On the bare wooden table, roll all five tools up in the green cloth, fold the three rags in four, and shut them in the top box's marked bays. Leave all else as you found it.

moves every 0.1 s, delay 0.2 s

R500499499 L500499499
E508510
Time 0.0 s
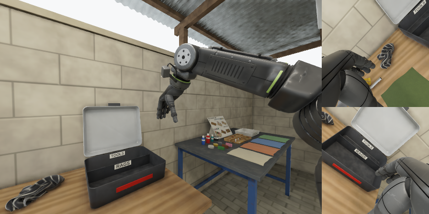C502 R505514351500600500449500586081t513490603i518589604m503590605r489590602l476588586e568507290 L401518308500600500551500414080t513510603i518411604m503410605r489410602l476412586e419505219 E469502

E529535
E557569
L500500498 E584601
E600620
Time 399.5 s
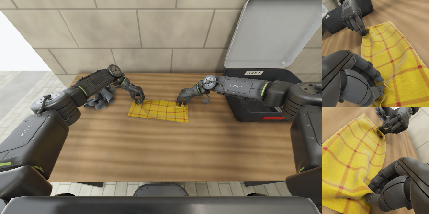C552 R531631356493600502404493527000t513535604i519548605m505547606r491536547l482535543e597559296 L468630358510596474401508493000t514463602i520452604m504454603r491464547l482465543e421574301 E500552

L500499498
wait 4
Rt501507498r500500501 L499499499t501490496i499507498m500505498
R502499498t500502499i500497499m500498498r500500503l501499503 L498499499t501491497m501504499
R503499498t500495501i500501500m500503500r500498506l501498506 L497498499t500495499i499504499m501502500r500501501l500500501
R503499499t500494501m500502500r500498507l500499504 L497498499t499504501i499499500m501497501r500502505l501502504
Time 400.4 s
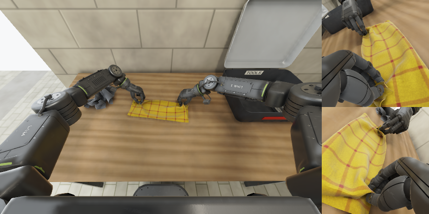C552 R532632356493600502404493527000t513535604i519548605m505547606r491536547l482535543e597559296 L468631358510596474401508493000t514463602i520452604m504454603r491464547l482465543e421574301 E500552

R503499499t500490500i500506500m500507500 L497498499t498511502i500495500m500493501r500501505l500501504
R503499499t500496500i500502500m500502500l500500501 L496499499t499510502i500497500m500495501r500501503
R503499499t500493500i500506500m500506500r500500501 L496499498t499512502i501493501m500492501r500500502l500500501
R503499499t500498500i500502500m500502500r500500501l500500501 L496498498t500505501i500497501m500497501l500500501
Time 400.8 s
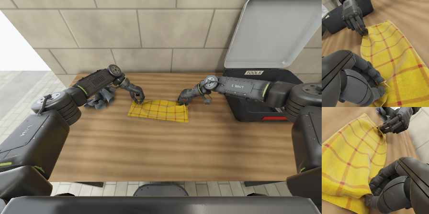C552 R533632356493600502404493527009t513529605i520550605m505550605r492534554l482534548e598559296 L468630359510596474401508493003t513467603i519451605m505451604r491465551l482466546e421574301 E500552

R503498499t500494500i500506500m500507500l500500501 L497498498t500507500i500493500m500494500r500500502
R503498499t500498500i500502500m500502500 L497498499t500501500i500499500m500499500l500500501
R503498499t500493500i500506500m500506500 L497499499t500506500i500494500m500494500r500500502l501500501
R503499499i500505500 L497499499
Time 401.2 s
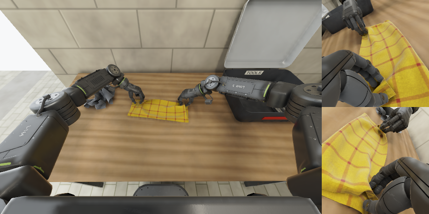C552 R534631356493600502404493527019t513524604i520555605m505555605r492534555l482533549e599559295 L467630359510596474401508493020t513477605i520445606m505445606r491466553l481466548e420574301 E500552

Rl501500501 L497499499
Lr500501501l500500501
hold
Ll500501501
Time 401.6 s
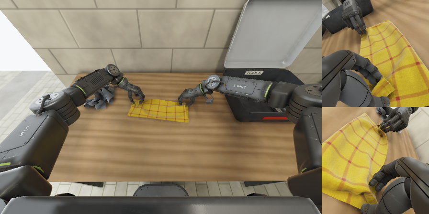C552 R535631356493600502404493527031t513518604i520561605m505561605r492534556l482533549e599559295 L466630359510596474401508493030t512482605i520439606m505439606r491466555l482466549e420574301 E500552

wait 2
R502493499500499500500t500499500i500501500m500502500 L498494501502500500500t500502500i500498500m500498500
R504487499t500497500i500502500m500503500 L496488504504499501500
R505478500500498500500i500503500m500503500 L495479506507498502500t500503500i500497500m500497500
R504472500500498500500 L495473505509496502500t500501500i500499500m500499500e480484496
